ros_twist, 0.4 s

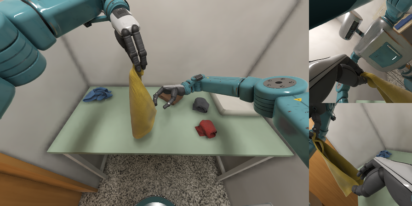R 481 -64 1009, -79 57 -24, 59 81 0, 30, tips 15 25 124, 21 69 126, 4 70 125. L 435 11 1217, -28 -27 -92, 85 36 -37, 0, tips 16 -39 125, 21 -53 126, 5 -48 126. Base. Head -5 46. Camera 148 -7 1365, 69 -6 -72, -9 -100 0

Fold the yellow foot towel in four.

right_twist: {linear: {x: -0.060, y: 0.042, z: -0.026}, angular: {x: 0.00, y: 0.02, z: 0.04}}
right_gripper: {position: 0.029}
right_thumb: {thumb_x: 0.000, thumb_y: 0.000, thumb_z: 0.000}
right_index: {index_x: 0.000, index_y: 0.000, index_z: 0.000}
right_middle: {middle_x: 0.000, middle_y: 0.000, middle_z: 0.000}
left_twist: {linear: {x: 0.000, y: 0.000, z: 0.000}, angular: {x: 0.00, y: 0.00, z: 0.00}}
left_gripper: {position: 0.000}
left_thumb: {thumb_x: 0.000, thumb_y: 0.000, thumb_z: 0.000}
left_index: {index_x: 0.000, index_y: 0.000, index_z: 0.000}
left_middle: {middle_x: 0.000, middle_y: 0.000, middle_z: 0.000}
cmd_vel: {linear: {x: 0.000, y: 0.000}, angular: {z: 0.000}}
head: {pan: 0.00, tilt: 0.00}
